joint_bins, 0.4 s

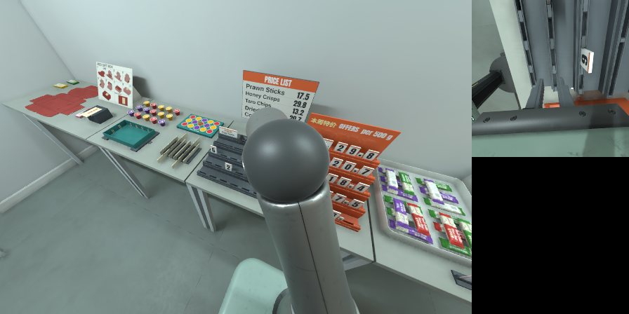R joints -67 30 -40 105 23 54 -74, 442 282 130, 0 0 -100, 100 0 0, 22. Torso joints 533. Base. Camera 5 183 684, 62 29 -73, 42 -91 0

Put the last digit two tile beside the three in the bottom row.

124 155 143 82 133 145 157 51 128 128 128 128
